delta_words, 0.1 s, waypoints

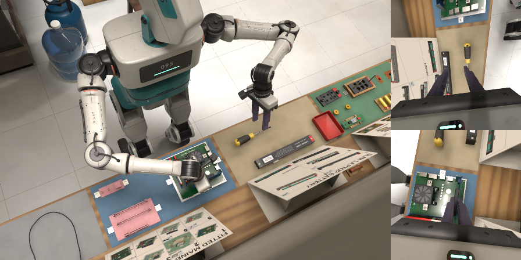R 155 1267 370, 31 94 16, 45 0 -89, 12. L 373 1157 583, 19 94 -28, -50 34 79, 50. Base. Camera 1335, 8 90 42, 100 -9 0

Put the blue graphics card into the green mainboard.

R down 1 tipnear 1 close 12 L right 0 B500500500
